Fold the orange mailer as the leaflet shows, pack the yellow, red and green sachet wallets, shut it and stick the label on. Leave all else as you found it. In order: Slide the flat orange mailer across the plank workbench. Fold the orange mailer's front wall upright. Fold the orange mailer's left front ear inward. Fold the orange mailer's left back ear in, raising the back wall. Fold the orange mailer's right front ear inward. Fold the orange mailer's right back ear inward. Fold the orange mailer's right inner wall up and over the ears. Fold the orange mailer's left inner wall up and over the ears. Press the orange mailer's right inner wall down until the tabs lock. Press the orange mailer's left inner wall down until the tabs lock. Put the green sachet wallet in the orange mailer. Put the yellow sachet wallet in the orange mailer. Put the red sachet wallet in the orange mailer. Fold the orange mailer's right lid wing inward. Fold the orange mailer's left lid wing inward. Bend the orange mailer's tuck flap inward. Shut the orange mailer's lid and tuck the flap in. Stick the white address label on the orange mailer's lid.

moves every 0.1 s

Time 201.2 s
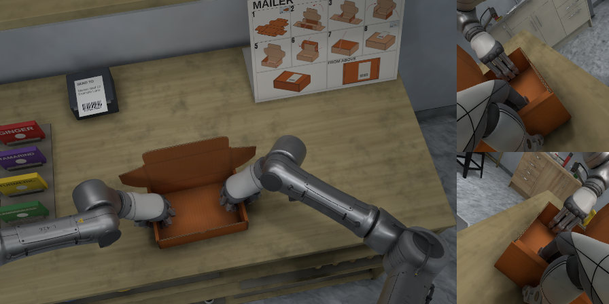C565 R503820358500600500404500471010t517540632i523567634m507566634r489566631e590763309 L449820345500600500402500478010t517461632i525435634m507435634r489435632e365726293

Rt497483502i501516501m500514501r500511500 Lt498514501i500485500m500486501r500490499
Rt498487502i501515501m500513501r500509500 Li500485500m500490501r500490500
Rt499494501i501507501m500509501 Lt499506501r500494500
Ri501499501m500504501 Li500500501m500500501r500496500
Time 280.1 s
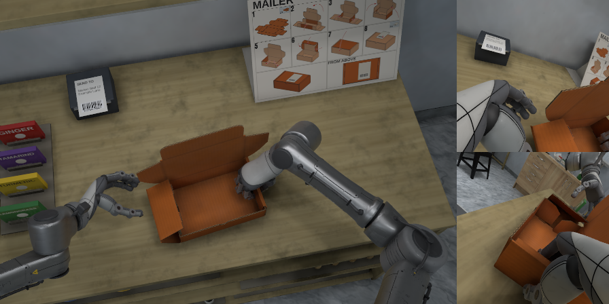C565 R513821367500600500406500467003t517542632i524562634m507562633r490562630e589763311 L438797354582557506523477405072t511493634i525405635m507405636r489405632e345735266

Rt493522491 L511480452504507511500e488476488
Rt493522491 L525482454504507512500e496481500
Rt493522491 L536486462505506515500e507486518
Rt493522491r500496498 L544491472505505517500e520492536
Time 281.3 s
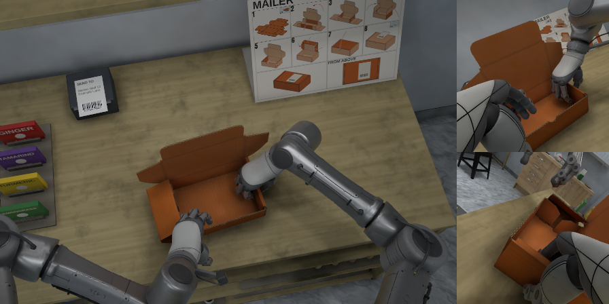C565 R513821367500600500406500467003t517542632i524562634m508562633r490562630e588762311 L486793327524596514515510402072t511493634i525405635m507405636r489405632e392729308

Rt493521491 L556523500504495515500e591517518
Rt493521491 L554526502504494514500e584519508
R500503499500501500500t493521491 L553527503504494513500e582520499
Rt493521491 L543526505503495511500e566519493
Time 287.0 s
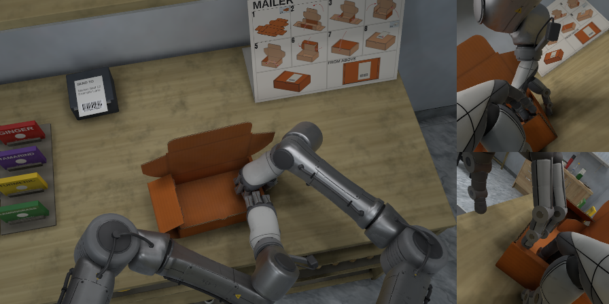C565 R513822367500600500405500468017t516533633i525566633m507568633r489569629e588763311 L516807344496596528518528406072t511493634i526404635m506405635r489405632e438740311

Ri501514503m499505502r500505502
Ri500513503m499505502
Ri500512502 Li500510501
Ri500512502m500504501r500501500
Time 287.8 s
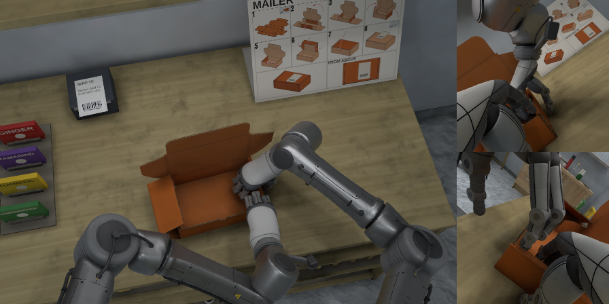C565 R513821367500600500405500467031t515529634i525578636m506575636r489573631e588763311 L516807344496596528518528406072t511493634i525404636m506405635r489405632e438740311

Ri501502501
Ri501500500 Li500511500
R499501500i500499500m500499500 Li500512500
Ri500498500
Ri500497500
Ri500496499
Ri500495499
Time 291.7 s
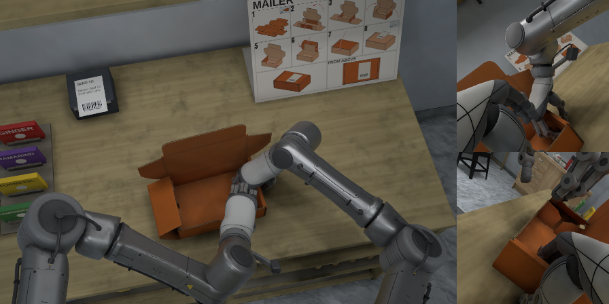C565 R512821367499600500405499467026t515529634i525572635m506572635r489573631e588763311 L504791344504595529487530405048t513481634i525418636m506416635r489416632e414724314

Ri500502501m500502501 L478495505503519498500t500498499i500503499e455487493
L479496505503519498500t501489498i499508498m500503499e456487491
L479497505503519498500t500499500i500500499m500501500e456492488
L480498506503519497500i500497501e458496486
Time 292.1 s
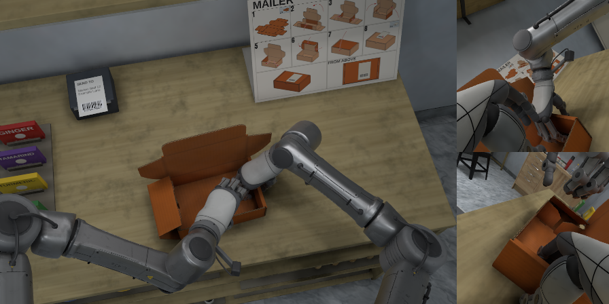C565 R512821368499600500405499467027t515529634i525572635m506572635r489573631e588763311 L496789346514594532462535414038t514475633i524423634m506420635r489418632e396719311

R500504499501500499500i500503502m500502501 L480499506503519497500
L480499506503519497500
L480499506503519497500
L479499506503519497500
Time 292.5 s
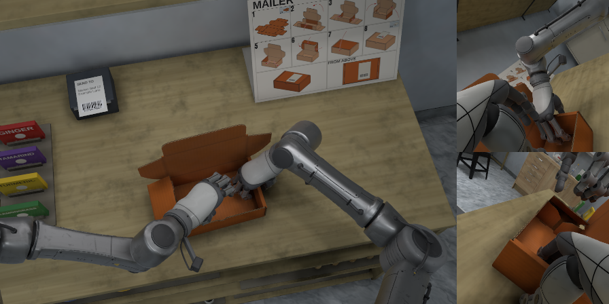C565 R512821368499600500406499467027t515529634i525571636m506573636r489573631e588763311 L489788349526592531442540429044t514479634i525418636m506419635r489418632e380719304

Rm500499500 L477499506503519496500
Ri501504501 L475499505503519495500
L472500503504519495500
Ri500505500 L467500502504518493500
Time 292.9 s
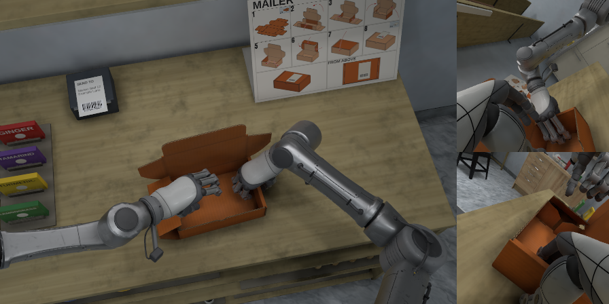C565 R512821368499600500406499467027t515529634i525571636m506573636r489573631e588763311 L480788351539588527427547450044t514479634i525419636m506419635r489418632e366729293

L463500500504517492500
L457501498504516490500
Ri500505501 L453502496505515489500
L449507492505511488500
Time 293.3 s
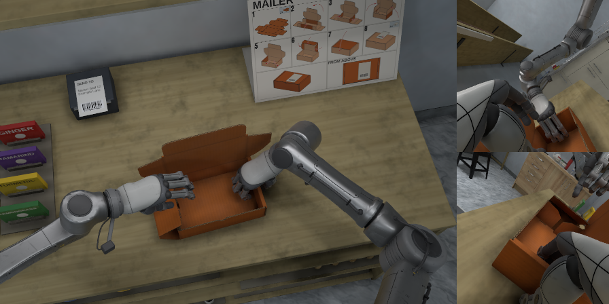C565 R512821368499600500406500467027t515529634i525572635m506572635r489573631e588763311 L466787350553582522424557468044t514479634i525419636m506419635r489418632e357751274

L448513490504508487500
Rm500501500 L458522490503505489500
L472529493502503492500
Ri500506501 L490532497501501495500
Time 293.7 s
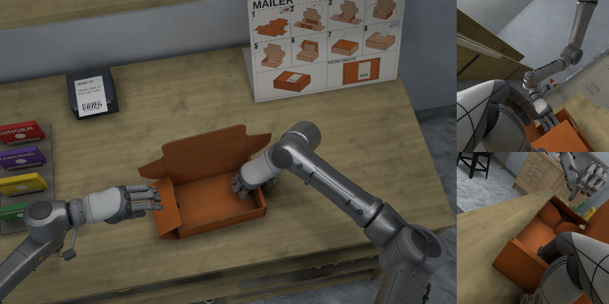C565 R512821368500600500406500467027t515529634i525572635m506572635r489573631e588763311 L447795346568571520432571481044t514479634i525419636m506419635r489418632e355764260

Ri500506502 L501530501
L505519501
hold
L500501500
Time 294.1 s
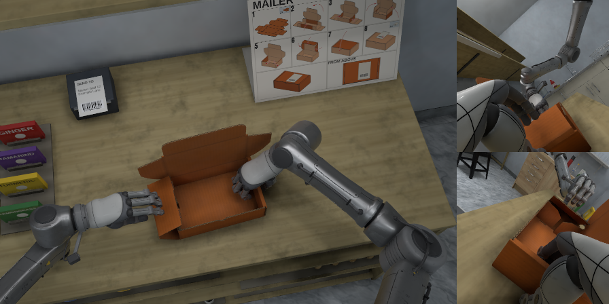C565 R512821368500600500406500467028t515529634i525572635m506573635r489573631e588763311 L447803346569569520433572481044t514479634i525419636m506419635r489418632e359770259

hold
L501498500499500502500t500501500i500499500m500498500r500499500
L506492503498500508500t499505500i500496500m500495500r500496500
L511485506496500514500t499508500i500492500m500492500r500492500
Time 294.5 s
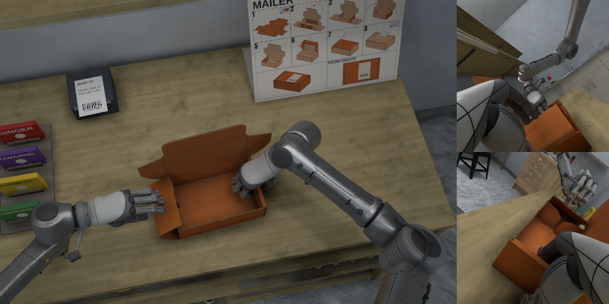C565 R512821368500600500406500467027t515529634i525572635m506573635r489573631e588763311 L449802347564575518428567480050t513482634i525416636m506416635r489415632e358767261

Ri501507501 L515482508495500518500t498510500i500490500m500490500r500490500
L514483507495500519500t498511500i500489500m500489500r500489500
L514487507495500519500
L513491506495500518500e508448539
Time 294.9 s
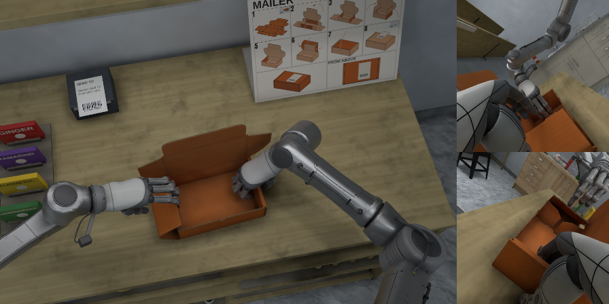C565 R512821368500600500406500467028t515529634i525572635m506573635r489573631e588763311 L454797350541590512413543475074t511494634i525404636m506404635r489403632e356746276

Rm500499500 L513495506494500518500e515450539
L512497506494500518500
L511499506495500519500
Ri500507502 L510502505495500519500
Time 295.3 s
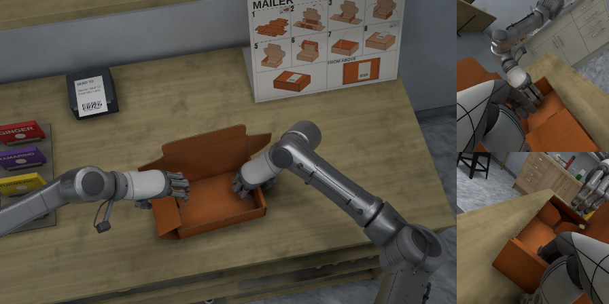C565 R512821368500600500406500467027t515529634i525573635m506572635r489573631e588763311 L458797353516599505405517472075t511495634i525404636m506403635r489403632e363724292

L508507504495500519500
R500505498 L505512503495500519500
R500505498 L503515501495501519500
L502518501495501518500
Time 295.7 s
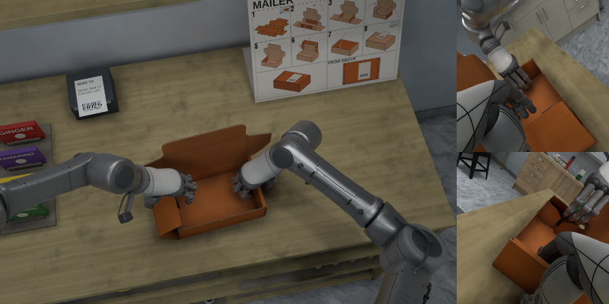C565 R512821368499600500406500467027t515529634i525573636m506572635r489573631e588763311 L459803354489599497404489473075t511495634i525404636m506403635r489403632e379708304

L500520501496500515500
L497519499498500510500
Ri500506501 L491512497499500505500
L486504495
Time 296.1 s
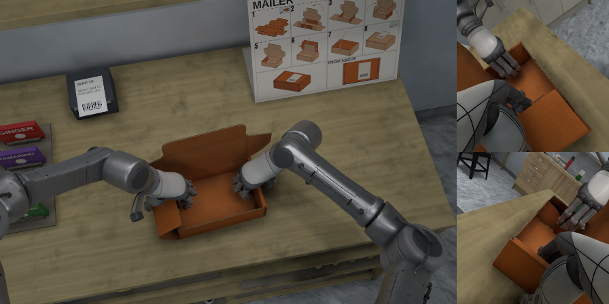C565 R513821368499600500406499467028t515529634i525573636m506572635r489573631e588763311 L456809353477597493407476473075t511495634i525404636m506403635r489403632e389705309

L484500494
L485500495
L491500497
hold
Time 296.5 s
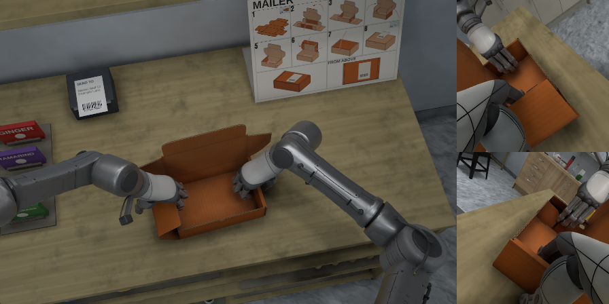C565 R512821368499600500406499467027t515529634i524573635m506572635r489573631e588763311 L451810352477597493407476473075t511495634i525404636m506403635r489403632e385705307

L499499499
hold
hold
Ri501505501
L502498500t500499500i500499500m500502500r500501500
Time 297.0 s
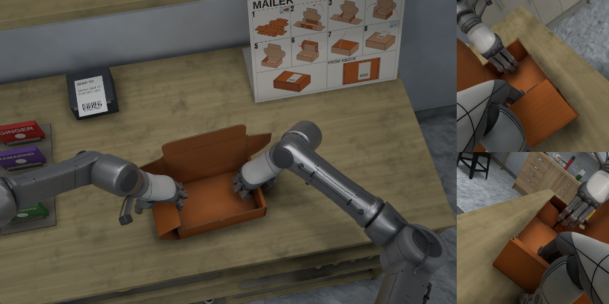C565 R512821368499600500406499467028t515529634i525573635m506572635r489573631e588763311 L451810352477597493407476473075t511495634i525404636m506403635r489403632e385705307

Ri501505502 L510493503501500499500t501495500i500503500m500505500r500504500
L518487505501500496500t501492500i500506500m500508500r500508500
L515479502503500490500t502490500i500509500m500510500r500510500
L507473498504500484500t502490500i500510500m500511500r500511500
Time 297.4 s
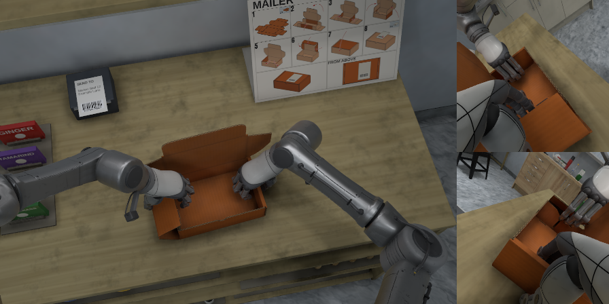C565 R512821368499600500405499467027t515529634i525572636m506572635r489573631e588763311 L456806353481598494406480473064t512489634i525408636m506410635r489409632e384705306

L498473496506500481500t501497500i500510500m500505500r500505500
L495479495506500480500t500497500i500504500m500504500r500504499
L492489494505500480500t500502500m500501500
Ri500506501 L489498493505500480500t500493499i500504499m500503499
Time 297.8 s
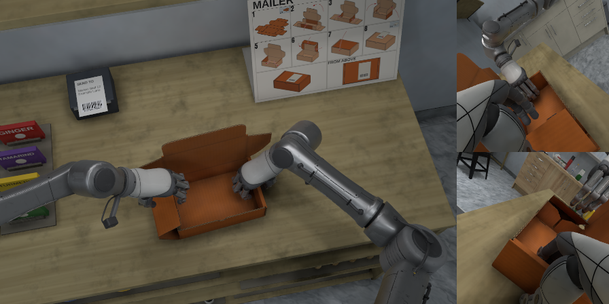C565 R512821368499600500405499467027t515529634i525572636m506572635r489573631e588763311 L457796352507600502404508473048t513482634i525417636m506418635r489417631e367715295

L487503493505500480500t500499500i500502500m500501500
Ri500506500 L486504493506500480500t500498500i500502500
L486505493506500480500i500499500m500499500
Ri501506501 L486506493506500480500
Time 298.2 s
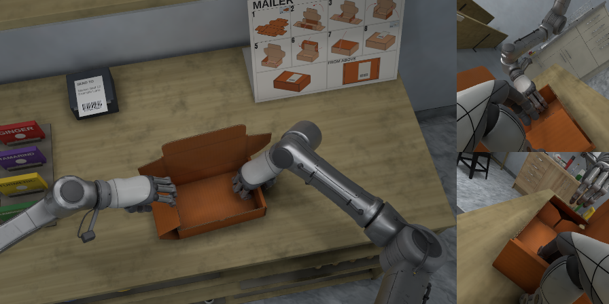C565 R512821368499600500405499467027t515529634i525573635m506572635r489573631e588763311 L453796350537592511411539475044t514480634i525420636m506419635r489418631e355739279

L487510492505500480500
Rm500501500 L487514493505499480500
L486517493506499480500
L486518494506499482500
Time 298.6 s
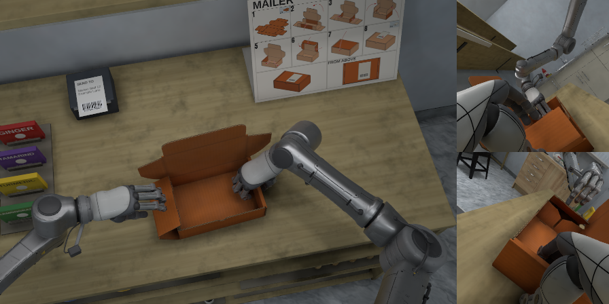C565 R512821368499600500405500467027t515529634i525573635m506573635r489573631e588763311 L449799348559579517424561478045t514480634i525419635m506419635r489418631e356762264

L491513495504499489500
L497506498501500495500
hold
hold
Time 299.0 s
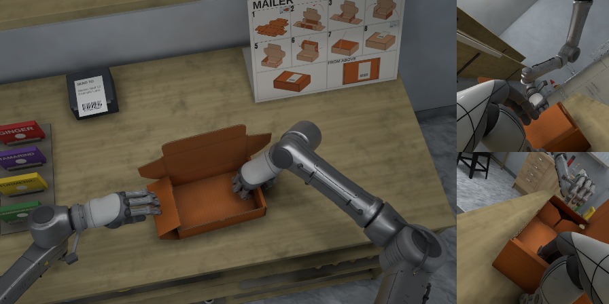C565 R512821368499600500405500467028t515529634i525572635m506573635r489573631e588763311 L446803346569569520434572481045t514480634i525419635m506419635r489418631e359769259

hold
hold
L508506501
L516511503
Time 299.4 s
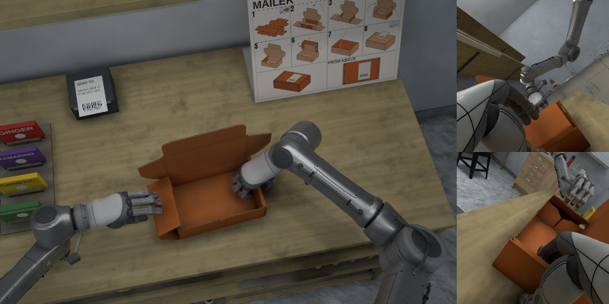C565 R512821368500600500405500467028t515529634i525572635m506573635r489573631e588763311 L448805347569569520433572481045t514480634i525419635m506419635r489418631e359770260

L522509505
Ri500507502 L523502505
L523499506
L522498506500500501500
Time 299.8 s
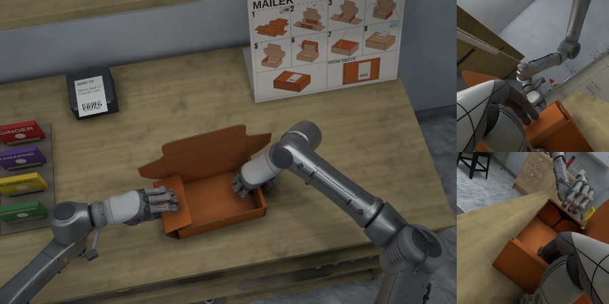C565 R512821368499600500405500467028t515529634i525573635m506573635r489573631e588763311 L458807349569569520433572481045t514480634i525419635m506419635r489418631e365773264

L518499504499500506500
L512501502497500512500t500499500
L507503502496500515500
L506504501495500516500
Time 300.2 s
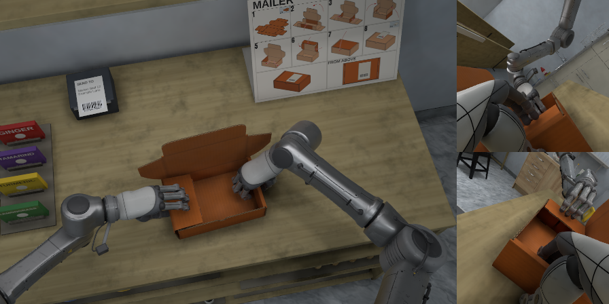C565 R512821368500600500406500467028t515529634i525572635m506573635r489573631e588763311 L462808351557581516422559478045t513480634i525419635m506419635r489418631e365766271

L505505501495500517500
L505505501496500516500
Ri501507502 L502503501497500510500t500499500
L500500500
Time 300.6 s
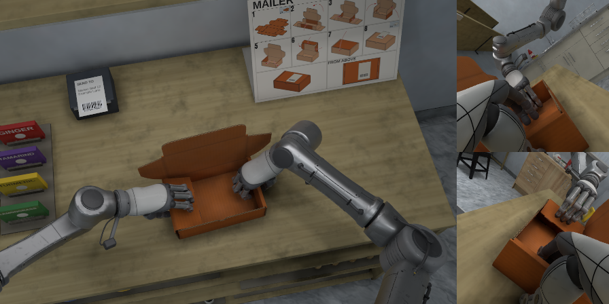C565 R512821368499600500406499467028t515529634i525573636m506573635r489573631e588763311 L463810351541590512413543475045t514480634i525419635m506419635r489418631e364752281

hold
Lt500498500
Ri501507501
L501501499500500502500
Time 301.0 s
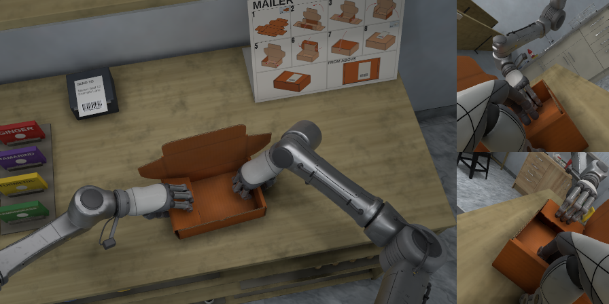C565 R512821368499600500405499467028t515529634i525572636m506573635r489573631e588763311 L463810351541591511413542475045t514480634i525419635m506419635r489418631e364751282

L503503500499500507500
L504505500497500511500
Ri500507501 L505505501496500514500
L504506501496500515500t500499500
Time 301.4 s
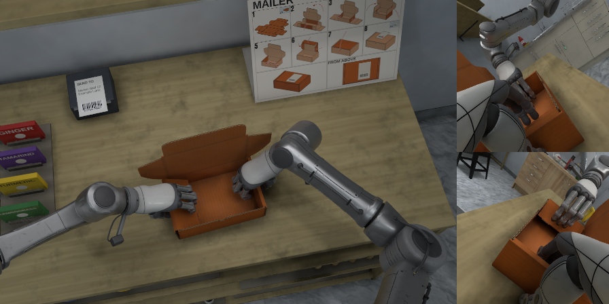C565 R512821368499600500405500467028t515529634i525573635m506573635r489573631e588763311 L464813351528596508408529474044t514479634i525419635m506419635r489418631e367741289

L504507501496500515500
L505508500495500514500
L504509501496500514500
L504509501496500514500t500499500
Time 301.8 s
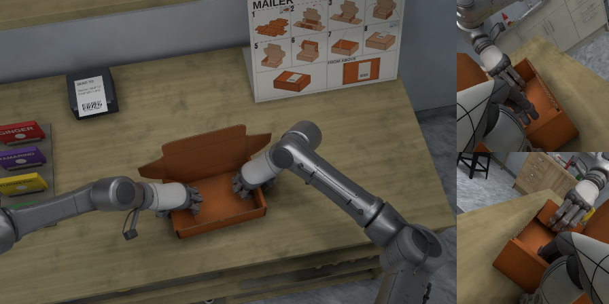C565 R512821368499600500406500467028t515529634i525573635m506573635r489573631e588763311 L465817351505600501404505472045t514480634i525419635m506419635r489418631e376726301

hold
hold
hold
L499500499i500501500
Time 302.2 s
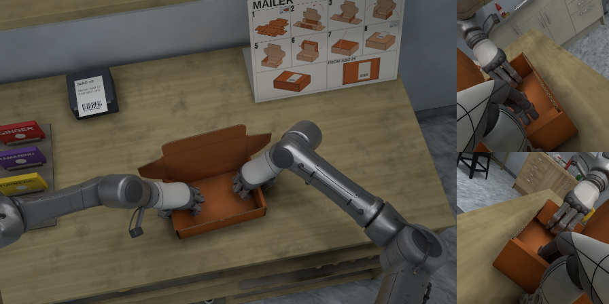C565 R512821368499600500406499467028t515529634i525573635m506573635r489573631e588763311 L465818351500600500404500472045t514480634i525418635m506418635r489418631e381721304

hold
Ri501506502 L500500499500500501500
hold
L499500499t500499500m500504500r500504500
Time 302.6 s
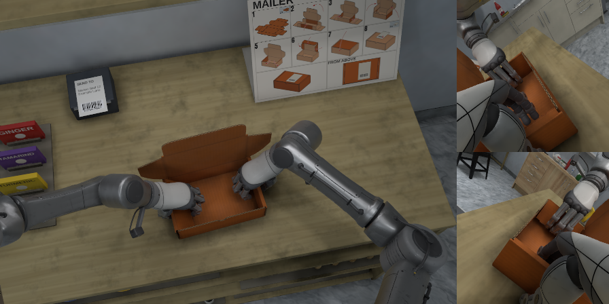C565 R512821368499600500405499467028t515529634i525573636m506573635r489573631e588763311 L465818351500600500404500472045t514480634i525419636m506418635r489418631e382720305

L498501499
L497501499m500499500r500504500
Ri500505501 L496501499t501492499i500504500m500501500r500503500
L496501499t501492499
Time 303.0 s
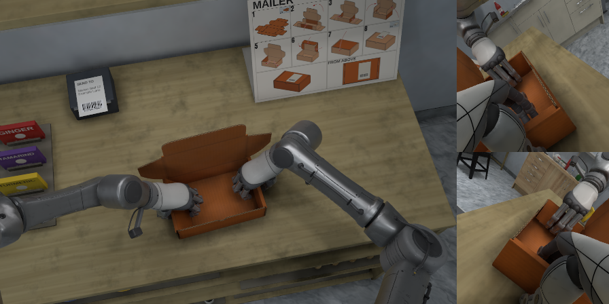C565 R512821368499600500405499467028t515529634i525573636m506573635r489573631e588763311 L464818351500600500404500472042t514478634i525419636m506419635r489422631e381721304

L496501499t500493499i500505500r500503500
L496500499t500494499i500506499m500503499r500504500
L496500498t500494499i499506499m500504500
L496501498t500493499i499506499m500504500r500503500
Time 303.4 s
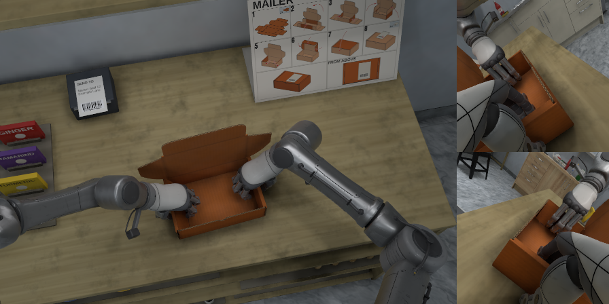C565 R512821368499600500405499467028t515529634i525573636m506573635r489573631e588763311 L462819351500600500404500472029t515469633i525425635m506424635r489426631e380721304

L496501499t500493499i499506499m500503500r500503500
L496501499t499493498i500507498m500503499r500503500
L497501499t499493498i500507498m500504499r500503500
L497501499t499493498i500507498m500504499r500503500
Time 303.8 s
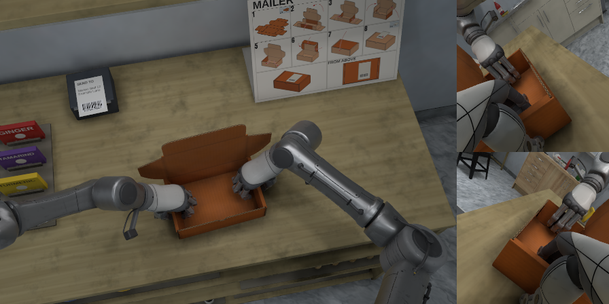C565 R512821368499600500405499467028t515529634i525573636m506573635r489573631e588763311 L461820351500600500404500472018t517463632i525430634m506428634r489430631e379722303

L497500499t498494499
Ri501506501 L498500499t498494499i499506499m500502500
L499500499t498493498i499506499m500503500r500502500
Lt497492498i499507499m500503500
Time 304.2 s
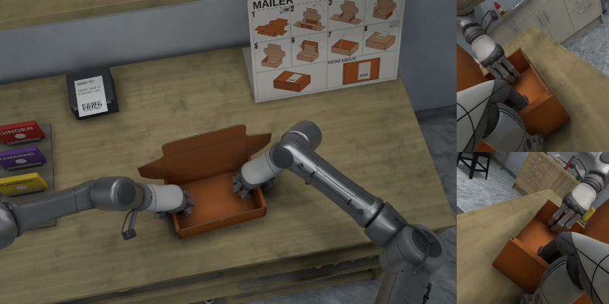C565 R512821368499600500405499467028t515529634i525573635m506573635r489573631e588763311 L460820351500600500404500472010t517459631i524434634m506431634r489432631e379722303

Lt497491497i500507498m500504499r500503500
Lt497490497i500507498m500503499
Lt497488496i500507498m500503499r500503500
Lt497487495i499507498m500503499
Lt497486495i499508498m500503500
